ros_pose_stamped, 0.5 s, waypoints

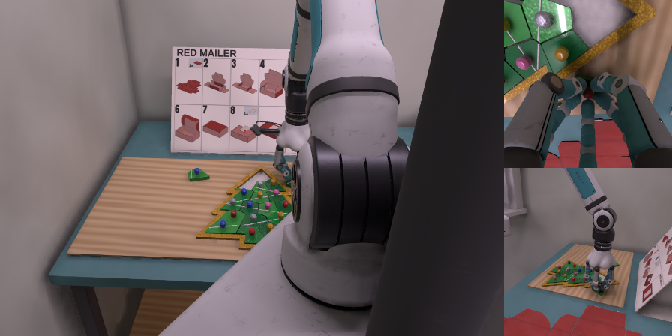R 378 -416 818, 0 1 -100, -39 -92 0, 19, tips 0 -17 147, 17 -5 147, 10 14 147, -10 14 147, -16 -5 148. Base. Camera -73 354 1412, 51 -67 -55, -80 -61 0
pose: {position: {x: 0.3776, y: -0.4164, z: 0.8175}, orientation: {x: -0.980, y: 0.199, z: 0.002, w: 0.003}}
gripper: {position: 0.0188}
thumb: {thumb_x: 0.0000, thumb_y: -0.0172, thumb_z: 0.1467}
index: {index_x: 0.0172, index_y: -0.0051, index_z: 0.1472}
middle: {middle_x: 0.0102, middle_y: 0.0143, middle_z: 0.1475}
ring: {ring_x: -0.0103, ring_y: 0.0140, ring_z: 0.1475}
little: {little_x: -0.0162, little_y: -0.0052, little_z: 0.1475}
base: {forward: 0.0000, left: 0.0000, turn_left: 0.000}

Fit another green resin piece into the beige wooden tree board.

pose: {position: {x: 0.3778, y: -0.4163, z: 0.8138}, orientation: {x: -0.980, y: 0.199, z: 0.000, w: 0.002}}
gripper: {position: 0.0000}
thumb: {thumb_x: 0.0000, thumb_y: -0.0111, thumb_z: 0.1457}
index: {index_x: 0.0099, index_y: -0.0031, index_z: 0.1451}
middle: {middle_x: 0.0051, middle_y: 0.0070, middle_z: 0.1446}
ring: {ring_x: -0.0054, ring_y: 0.0074, ring_z: 0.1449}
little: {little_x: -0.0079, little_y: -0.0027, little_z: 0.1447}
base: {forward: 0.0000, left: -0.0001, turn_left: 0.000}
